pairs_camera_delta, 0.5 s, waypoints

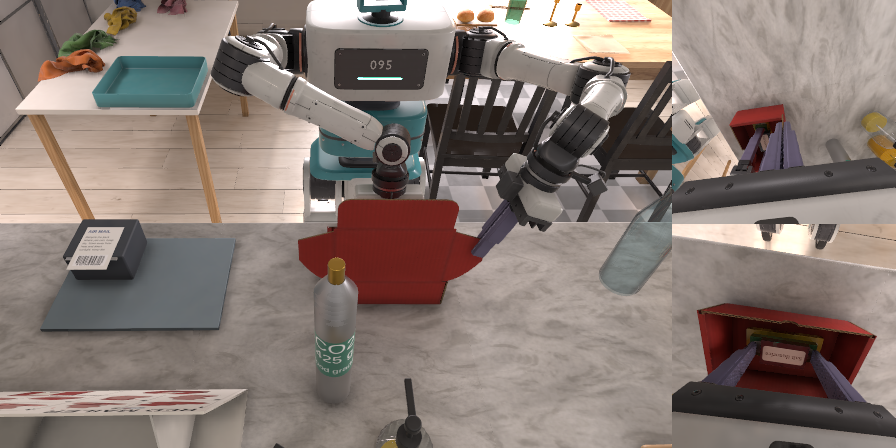R 100 71 966, -1 82 57, 100 0 1, 101. L 258 43 821, -34 68 65, 1 70 -72, 2. Base. Camera 776, 2 -71 -70

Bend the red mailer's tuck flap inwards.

R: position x=+2 y=-45 z=-44 rotation rx=-0.1 ry=-0.2 rz=-0.2 | L: position x=+0 y=+0 z=+0 rotation rx=+0.0 ry=-0.1 rz=+0.0 grip=-1 | base forward=+0 left=+0 turn_left=+0.0
